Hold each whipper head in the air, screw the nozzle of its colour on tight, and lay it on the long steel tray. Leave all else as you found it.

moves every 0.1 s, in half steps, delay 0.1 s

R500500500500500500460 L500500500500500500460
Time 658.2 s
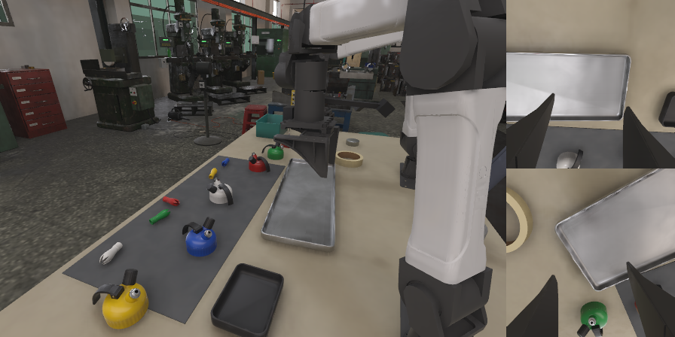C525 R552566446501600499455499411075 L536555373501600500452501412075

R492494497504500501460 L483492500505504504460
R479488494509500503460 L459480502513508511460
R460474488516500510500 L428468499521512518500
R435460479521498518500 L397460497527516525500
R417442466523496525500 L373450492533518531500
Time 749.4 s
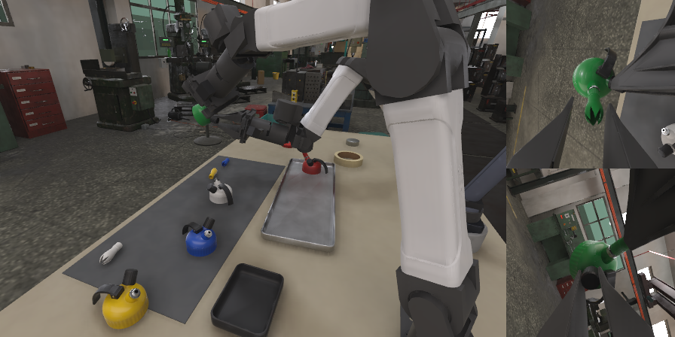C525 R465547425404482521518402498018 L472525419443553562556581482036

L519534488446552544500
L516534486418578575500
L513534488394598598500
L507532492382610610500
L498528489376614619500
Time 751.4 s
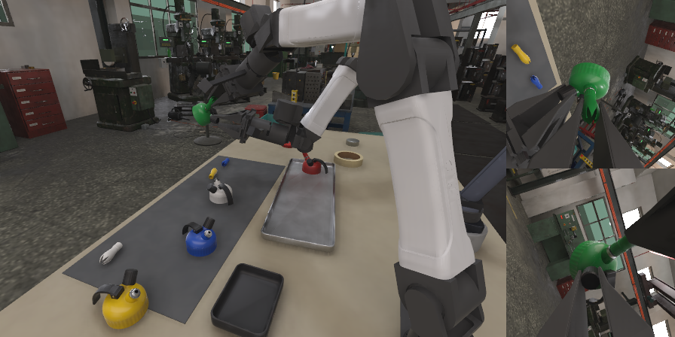C525 R465547425404482521518402498018 L473526419444554563465416540017

L522500504520484475500
L532536501540458436500
L527540497567428403500
L517534500587408383500
L506532506597394371500
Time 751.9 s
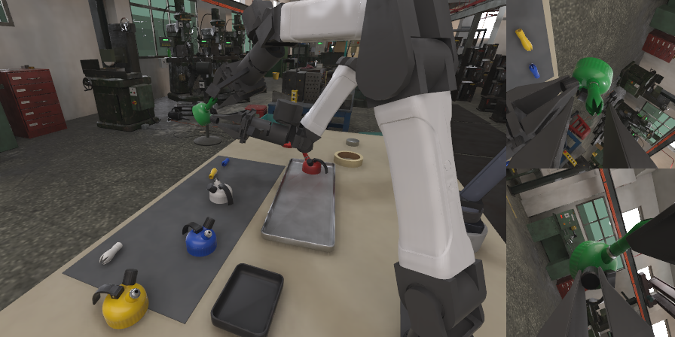C525 R465547425404482522518402498018 L475525419445554564446419522036

L502532511604390365500
L493518514612388362500
L493502521617390364500
L500482517624392364500
L508466513625396365500
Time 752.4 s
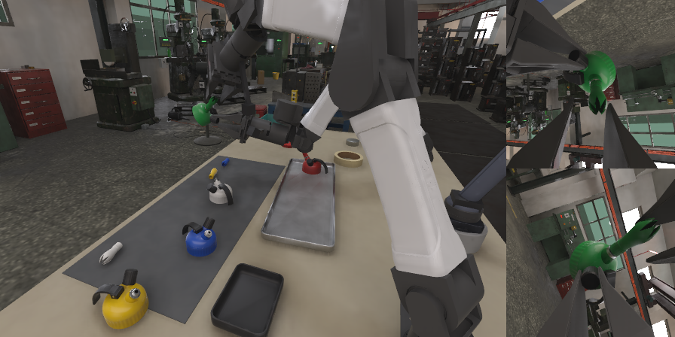C525 R465547425404482522518402498018 L472524421444552565418479446036

L509464510628396363500
L508462507630396364500
L508454503632396365500
L502440501635392368500
L496440494633388372500
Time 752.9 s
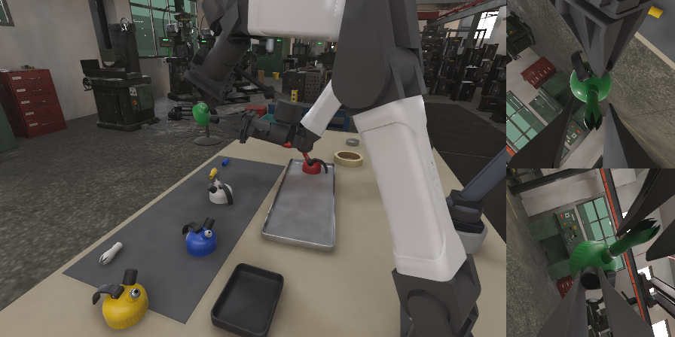C525 R465547425404483522517402498018 L472527420444554563478563426036

L490448486629390379500
L488454485605410404500
hold
hold
hold
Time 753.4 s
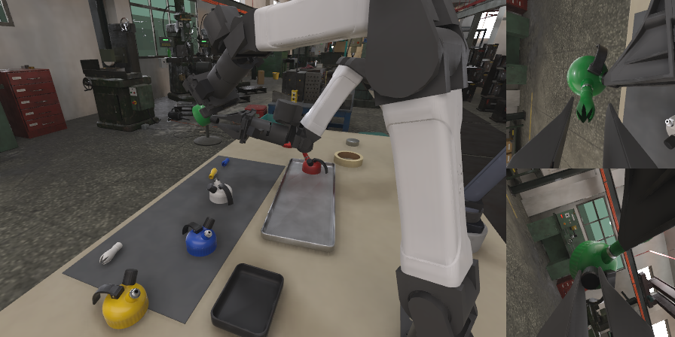C525 R465547425404483522517402498018 L472527418443555562551582474036

L502496494490518516479
L512538490449552541500
L516550486417582572500
L509542488397600597500
L503538492383610611500
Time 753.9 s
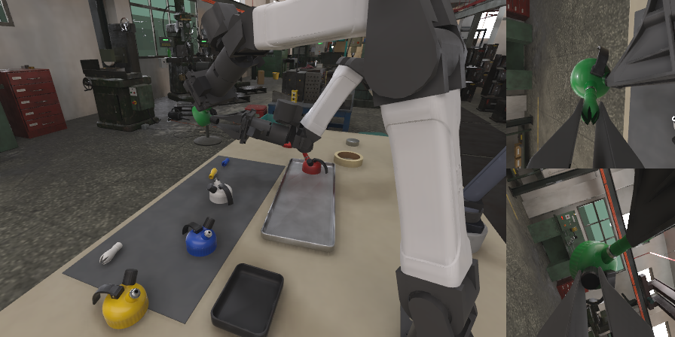C525 R465547425404482521517402498018 L472527418444554563537584461017

L497534490379616618496
L491528490376618625500
L486520491377618630500
L483510494377616634500
L481496500380614638500
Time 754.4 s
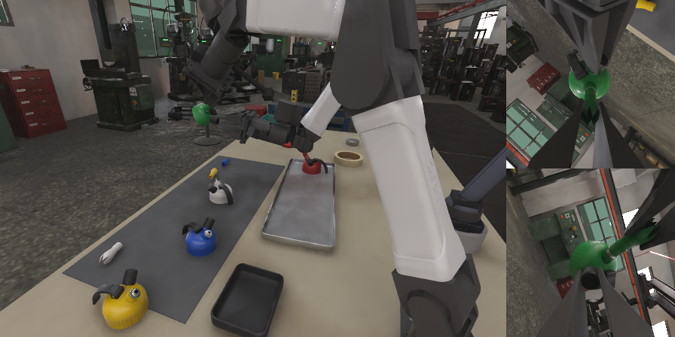C525 R465547425404483521517402498018 L472528419446555564454543423017

L483472500384612643500
L485448501389610647500
L490440505391610650500
L493440508393610650500
L502446505391610648500
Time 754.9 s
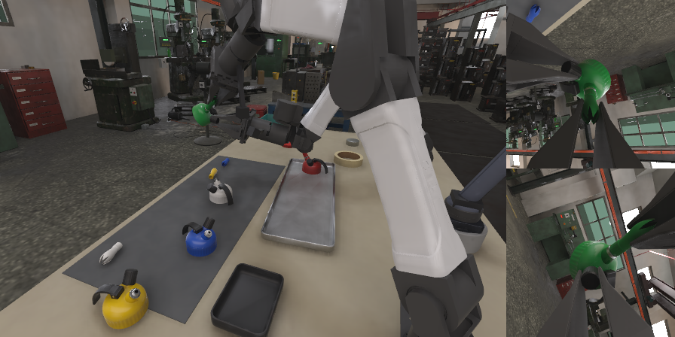C525 R465547425404483522517402498018 L472527420446554564417454468017

L509452503396606641500
L511454506419584613500
L510456508446560580500
hold
hold
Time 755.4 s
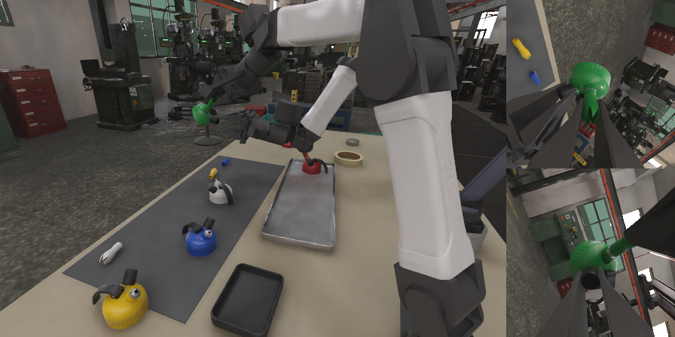C525 R465547425404483521517402498018 L472526419445554564461416537017

L520500503515490482519
L529534496539460440500
L527540495564430406500
L518534498584410384500
L508522507596398375500
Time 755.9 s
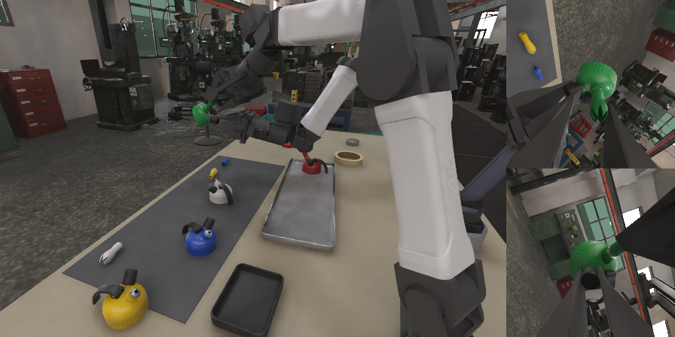C525 R465547425404483522517402498018 L474528418447555564446420524036

L505524515601392368500
L500526511603390363500
L500520513607390362500
L502496511613394362500
L504472508621396365500
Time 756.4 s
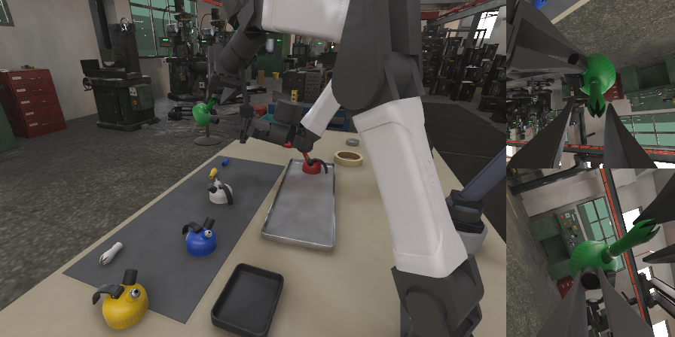C525 R465547425404483522517402498018 L472526420446552566417477449036

L501460509625398366500
L502456507627398367500
L503452503627398367500
L503440503628396370500
L500438500629392372500
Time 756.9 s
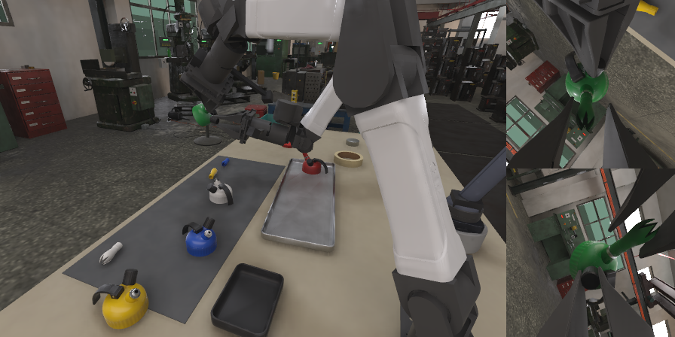C525 R465547425404483522517402498018 L471529419445554564473561426036

L496446492623392378500
L493452491599412404500
L490456492572438435500
hold
hold
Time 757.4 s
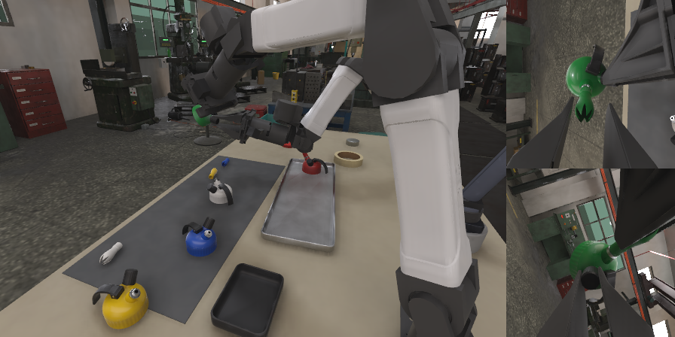C525 R465547425404483522517402498018 L472528418445554563546583469036

L503492492488514517478
L517526489450548546500
L516538486417576576500
L509536486394596600500
L502534490383608613500
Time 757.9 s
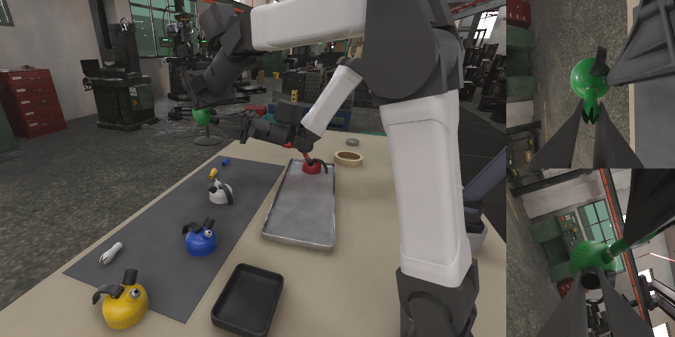C525 R465547424404482520518402498018 L472527418444553564531584456017

L493530491377612622500
L490522492376614625500
L485514495377614630500
L480500503380612638500
L477486511385610641500
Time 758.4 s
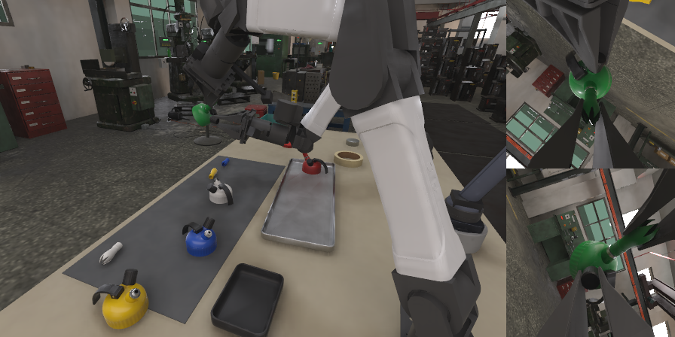C525 R465547425404482521518402498018 L472528419445554564448537423017

L480464510388610647500
L485446505389608647500
L489440507391608648500
L491442507393606649500
L499448504391608648500
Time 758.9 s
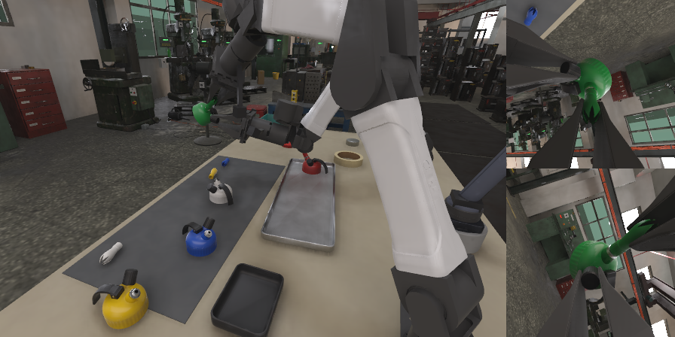C525 R465547425404482522518402498018 L472527420446554565418449473017

L506452502394604640500
L509462499414584614500
L508470495439560582506
L508472495
hold
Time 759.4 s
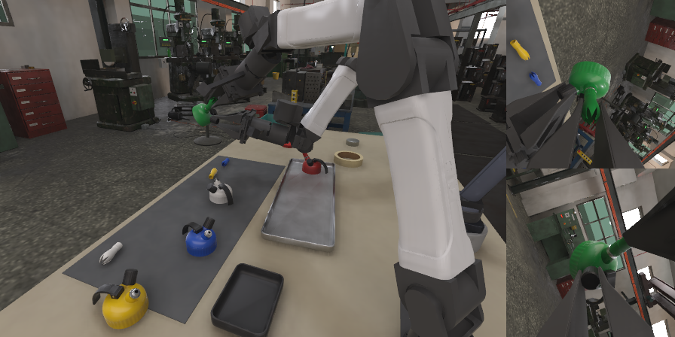C525 R465547425404483522517402498018 L472526420445553565465415540018

hold
hold
hold
hold
R501486496500498506500 L514478479499500504519
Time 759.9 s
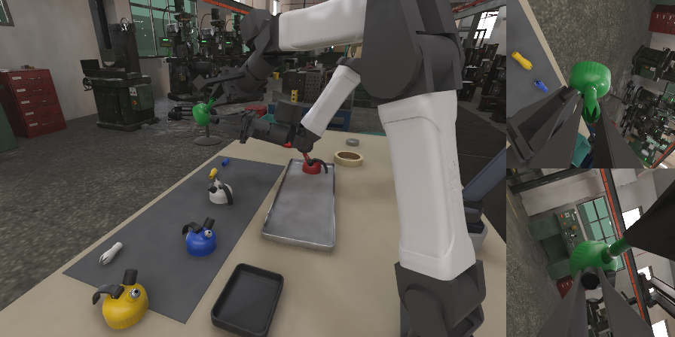C525 R465547425404483522517402498018 L473526420446553565474416547017

R503474499499500508500 L520480463497498497500
R503472499 L522468440495500496500
L520454416495506496500
L503436391
R504474495 L486428374498508499500
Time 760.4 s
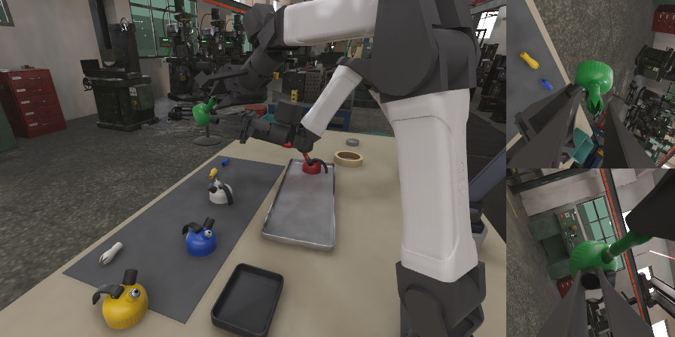C525 R465547425404483522517402498018 L474524415447555564473417548036

R508480484504494501500 L468432376499504504500
R515492469512488491500 L465448396501500504500
R534518446521476471500 L487480447504498506500
R560544422530462451500 L510514497505498504500
R599558397536446434500 L521554529501500498500
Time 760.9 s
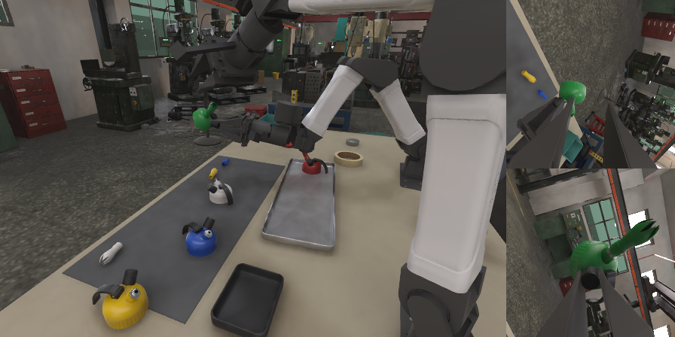C525 R466552424402489518510401495018 L468512396443551564474414545036

R633562378540432425500 L524572545497502497500
R664568370540422419500 L517556540497500497500
R684574368538416414500 L504542529
R687568365535414415500
R685558365530412417500
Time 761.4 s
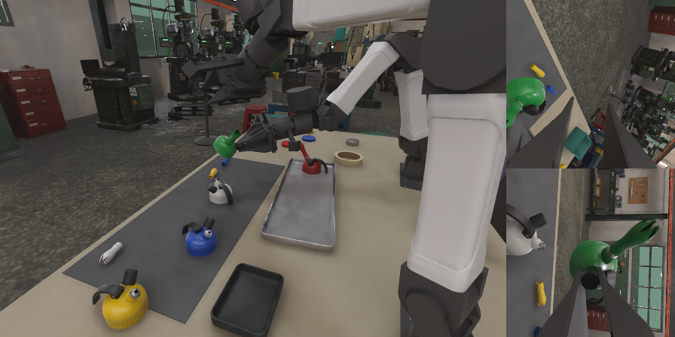C525 R486561406405528486476407472018 L472520402446553565474416547036

R689552366525412420500
R685540369520412422500
R669532374513416428500
R649534382507424434500
R616540397504438448500
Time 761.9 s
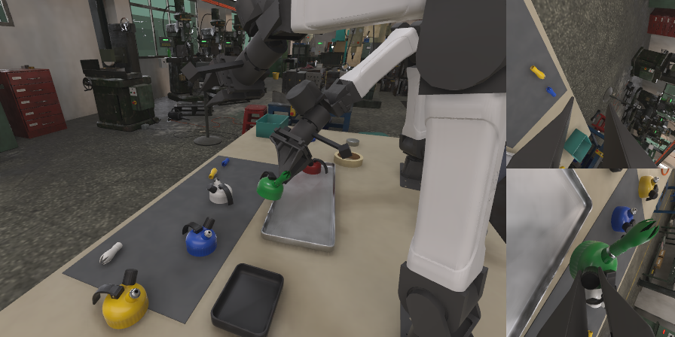C525 R514571384441568457458428445018 L472521402445553564474416547036

R581558417502452460500
R557578448
R537580475502482484500
R518562492500492494500
R510548502503496499500
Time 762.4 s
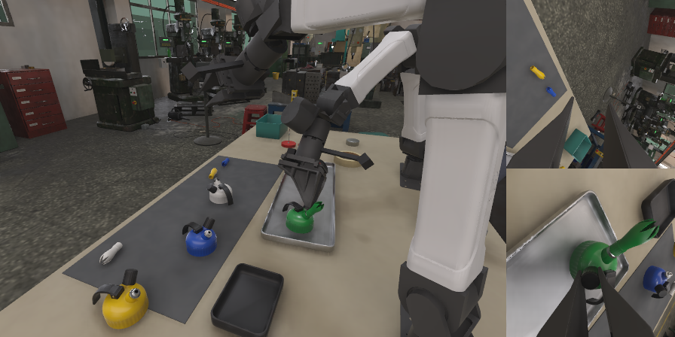C525 R526581373467579449457439433018 L472521402445553564474416547036

R505538504502498501500
R506538506505498498500
hold
R510538508
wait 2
R503516503503500499515 L483534494496498488497
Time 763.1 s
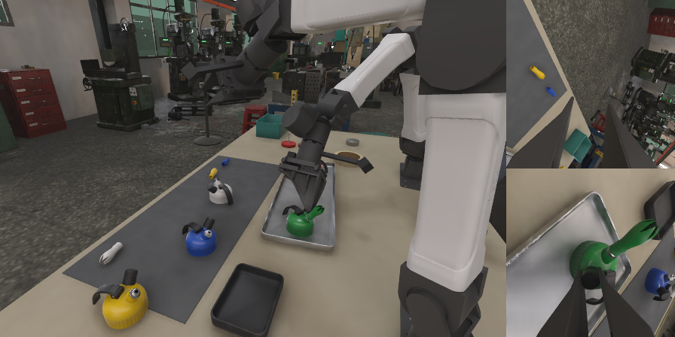C525 R526583372466578448458438434018 L472521402445553564474416547036

R497496501500500500500 L466552481493498478500
R502482507499498502500 L440584461489494464500
R507468515500498500500 L415614442483490452500
R515448524500496500500 L398634417485484441500
R520424533501496498500 L396648399485480435500
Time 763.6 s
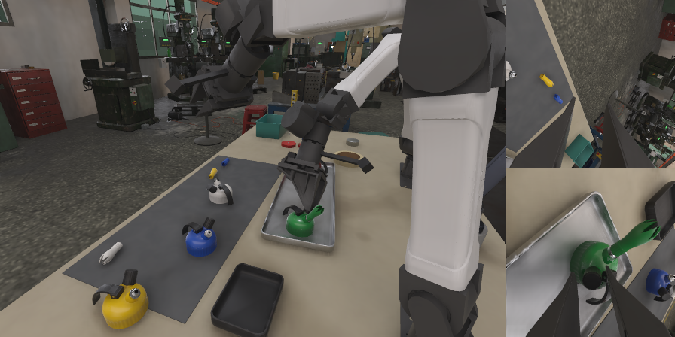C525 R526583373466579448458438434033 L463529397449561560463421549033

R522394538 L405652385489478430500
R523368536498496499500 L417652376492476427500
R516352525497496503500 L430646370499474425500
R511350517496496505500 L440640366504472425500
R506380506495496507500 L449632358510468425500
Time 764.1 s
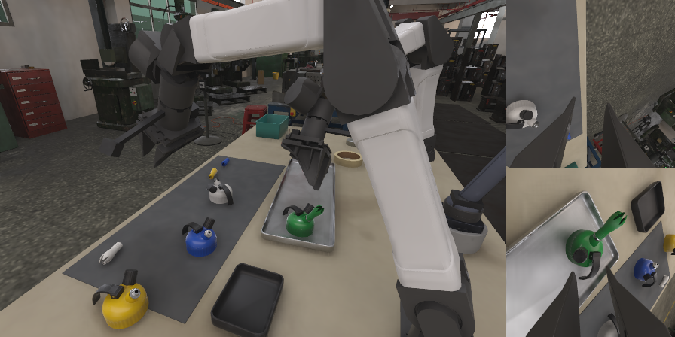C525 R528568378466579449458439433033 L442552375464579549432441544033

R506424502495498507500 L456628357514466426500
R511490504498498499500 L468616359516466431500
R517542506501498492500 L480606372518468438500
R515552505 L492584399515474452500
L501560432512482466500
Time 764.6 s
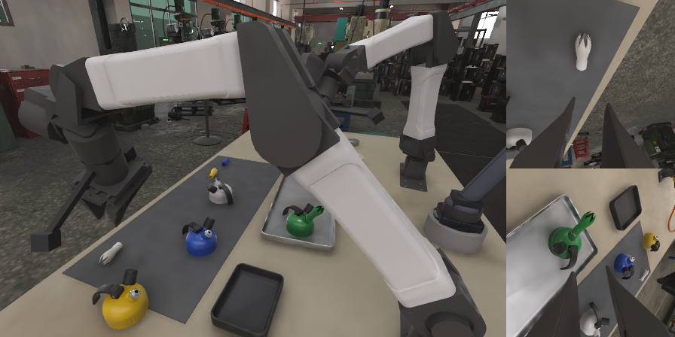C525 R528559379464577448460437434033 L429572348481586548409466525033

R505532504 L506536466
hold
L505510508505498491500
L503508510
hold
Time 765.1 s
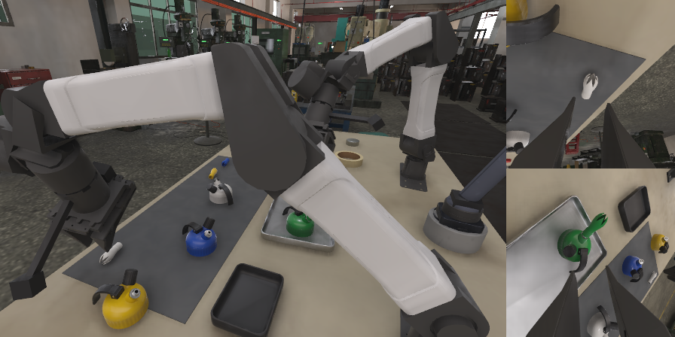C525 R529562379466578448459438434033 L429576340486586549405474519033

hold
L500530519503504497500
L496546528504508499500
L495564537506512502500
L496580541
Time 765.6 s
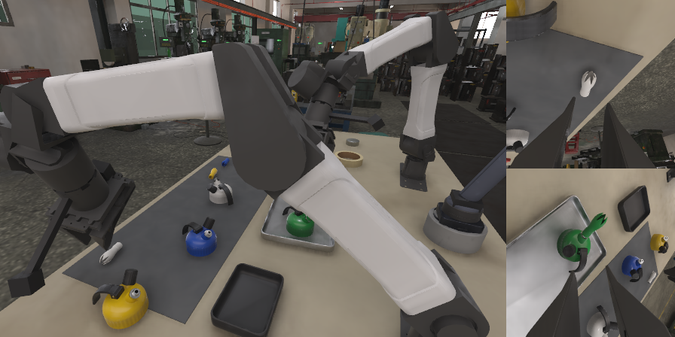C525 R529562379466578448459438434033 L429576341485586550406473519033

L503586539505508498500
L505578534506504496500
L506564524505502493500
L507550517
L506538513
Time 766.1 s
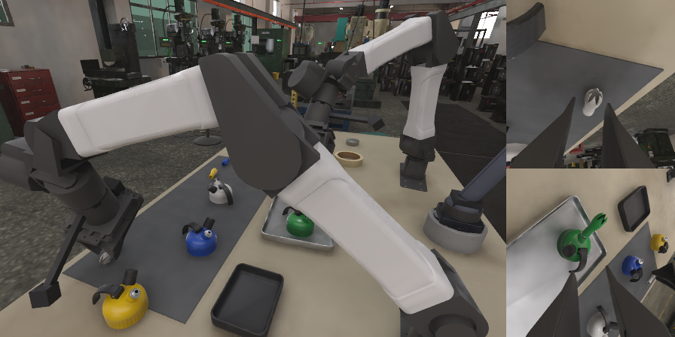C525 R529562379466578448459438434033 L429585345487585551406473521033

hold
L509532510503500492500
hold
hold
L509528512503500492467
hold
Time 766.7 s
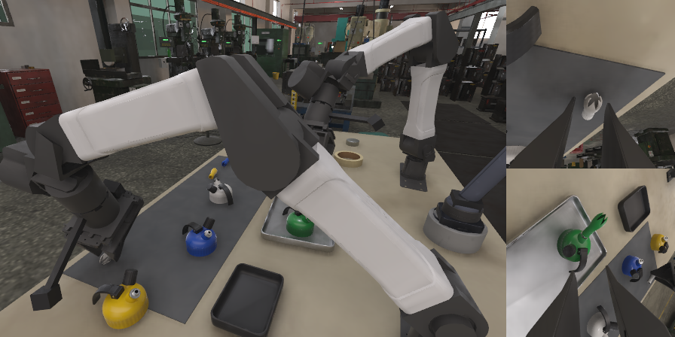C525 R529562379466578448459438434033 L429586345487585551406473521033

hold
L509528510
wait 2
R519504524501494498500 L509500503498496493500
R537496550501490498500 L513470498495492492500
R554494585501486496500 L523436502491486490500
R572490618501484496500 L534402512487476489500
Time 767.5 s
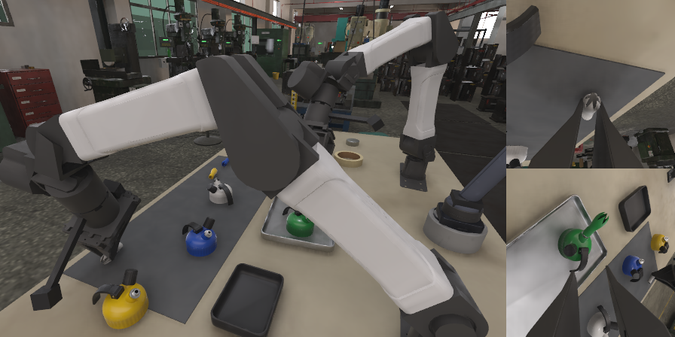C525 R530563380466578448459438433033 L430586345487585551406473521016

R588482632499484497500 L553380536483466488500
R602484635494486498500 L580368561480456484500
R611492623492488497500 L604358584478446486500
R607496604492490497500 L616354597480436491500
R584498575492494497500 L620364603482428496500
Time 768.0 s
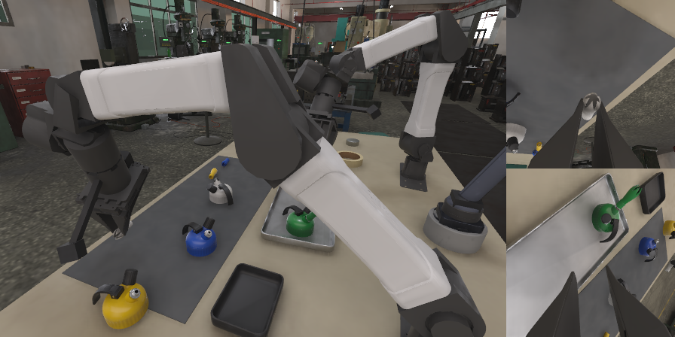C525 R540562403467579449459439432033 L436573352488590542402482510016

R558496546494496500500 L622384604487422500500
R536496524 L618408604492418504500
R523496506496496501500 L614430609499416508500
R518496498496496501500 L609454616507418511500
L604474625514420516500
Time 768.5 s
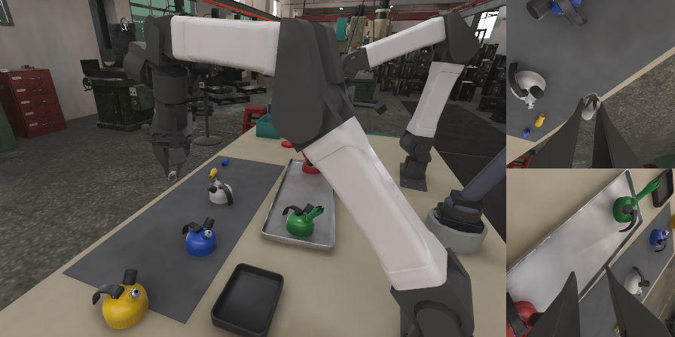C525 R548562414467579448458438433033 L457557375478593530403483480016

L597492631520422520500
L593510636528424523500
L590524639534426523500
L590536641541430523500
L590564634541436523500
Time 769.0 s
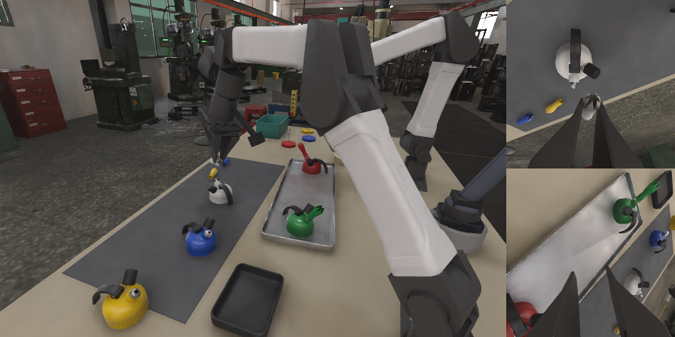C525 R549562414467579447458438433033 L479561398464590523416480449016

L587596623537442520500
L577610598
L560610570
L533602544514478507500
L515598523505486504500
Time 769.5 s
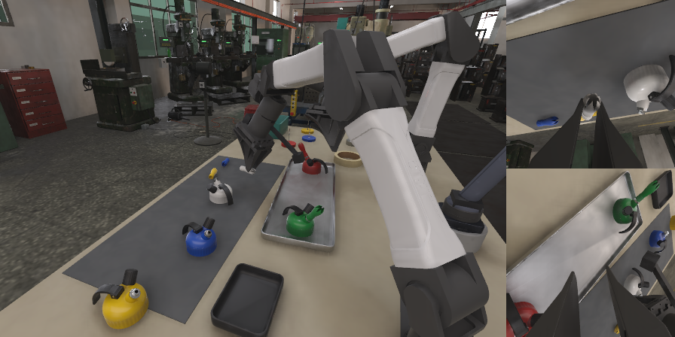C525 R549562414467578447458438434033 L498575417452584525432483428016

L508588503498492499500
L508574495496496494500
L510558491494498494500
L507546492
L507544492
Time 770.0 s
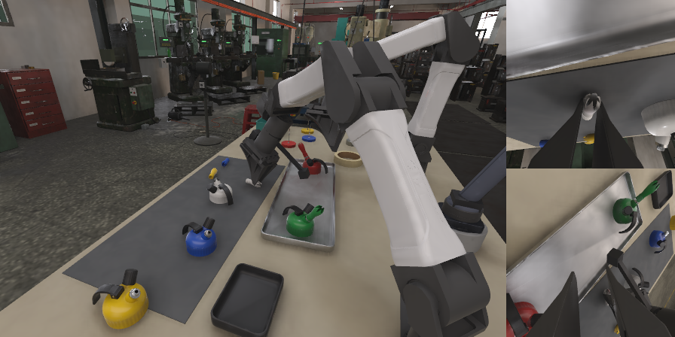C525 R549562414467578447458438434033 L501586419451584525435484426016

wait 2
R505498498497498501500 L503520499499500497517
R501498498499500502500 L501496504502500501500
R499498497 L505474504504500499500
R494500500504502501500 L509450503506498500500
R469512510516506502500 L516432504510498495500
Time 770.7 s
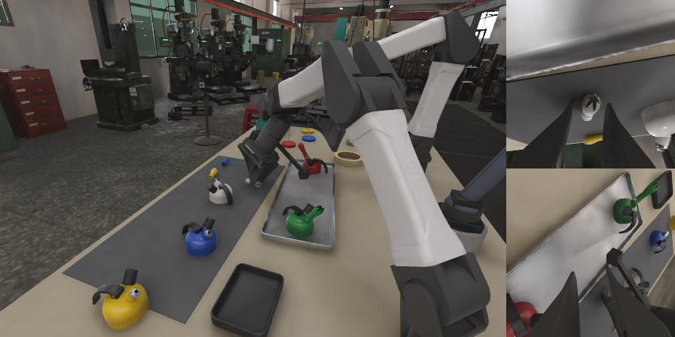C525 R549562414468579447458438433033 L501586419451584525435484426033

R436526524535514504500 L517412500516494491500
R395544539557522506500 L502388501534488482500
R351556548575530510500 L480366497555478477500
R321558554588536517500 L444352484580470472500
R305556557596542522500 L406354460600462466500
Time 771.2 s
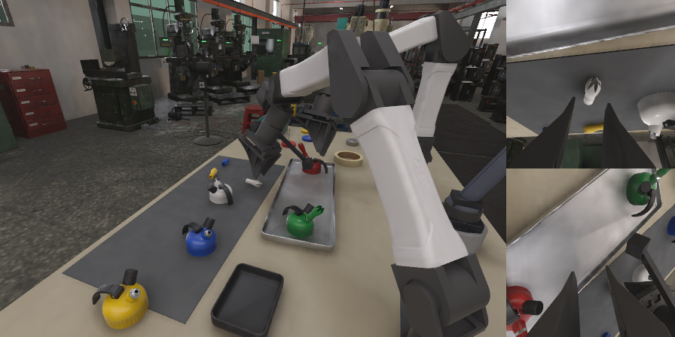C525 R539567416466587465455453424033 L502576418455584531437495423033

R300548553598546529500 L381380434610462467500
R307538545594548534500 L375412423614464473500
R326532529584544539500 L394454421602472482500
R354530511572538537500 L421488429587480489500
R389528494553526530500 L449510441560486492500
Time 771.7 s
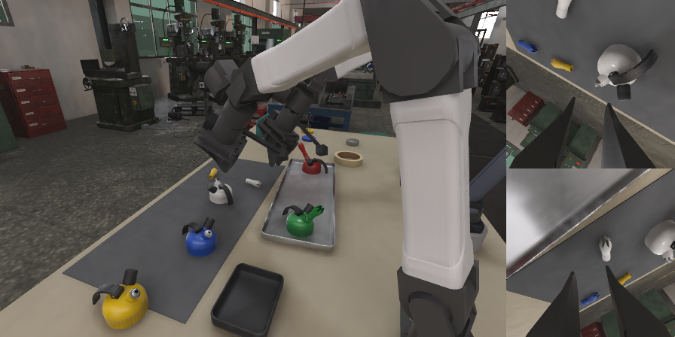C525 R508576420453587517444486418033 L480564398455569557463544418033

R423524483533516520500 L472514460538490495500
R452516487519510513500 L487498483526496499500
hold
R477498500
L501470509
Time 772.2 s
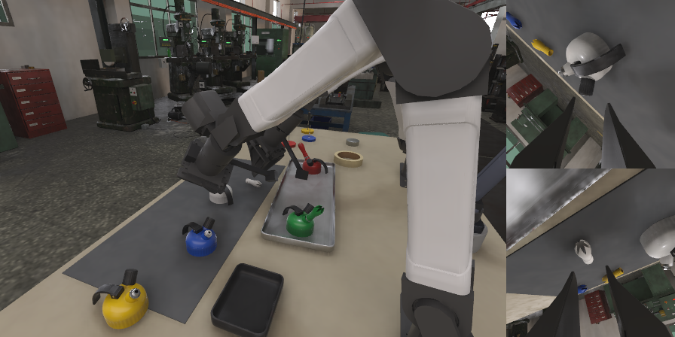C525 R499580417448579534440495420033 L475571390455562564471558423033

R480500501 L499476508
R476508506503500503500 L491488518507500505500
R472518513503498503500 L481500529506498506500
R466530518506498502500 L474510542505498508500
R465544519 L467518550508498507500
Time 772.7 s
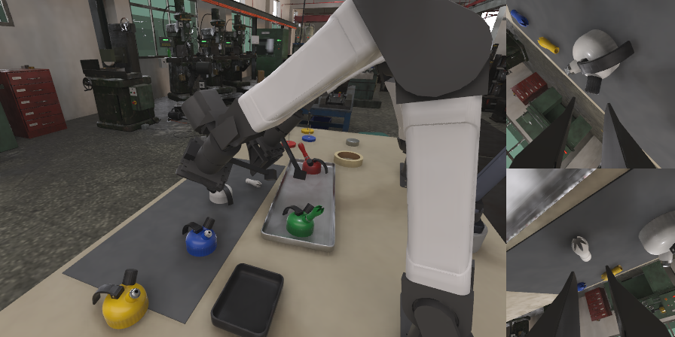C525 R498580418448578535440495420033 L474570391454560566469559425033

R477558523505498498500 L469528550
R487566523506498494500 L476528542505498504500
R498556518 L482520532503498503500
R503548514505498493500 L484510526
hold
